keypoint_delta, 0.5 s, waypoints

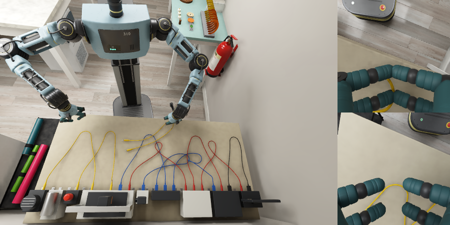R -437 884 385, 0 100 0, 93 0 37, 20, tips 19 -18 109, 19 18 109, -19 18 109, -19 -18 109. L 145 960 438, -7 98 18, 94 0 35, 0, tips 19 3 110, 19 -6 111, -19 -5 109, -19 6 109. Base. Camera 984, 11 88 46, 99 -13 0

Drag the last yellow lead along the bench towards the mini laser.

R500500500496500499504500502t500500500i500501500m500500500r500500501 L515524506501501500501501500t500490491i500515487m500512489r500487489 B500500500
